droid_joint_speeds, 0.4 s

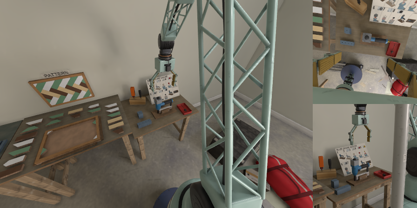R joints 8 27 105 0 48 -16, 743 -94 394, 0 0 -100, 15 -99 0, 176. Torso joints 150. Base. Head -18 41. Camera 60 184 867, 72 -23 -66, -30 -95 0

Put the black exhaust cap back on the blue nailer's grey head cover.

done
